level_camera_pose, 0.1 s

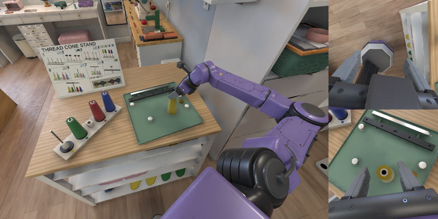R 50 494 563, -54 78 31, 50 0 87, 61. L -459 414 14, 0 100 0, 23 0 97, 94. Base. Camera 642, 0 74 67, 100 0 0
R512623391446578531550500587061 L385603254500600500523500597094 B500500500

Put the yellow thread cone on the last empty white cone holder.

R512626391
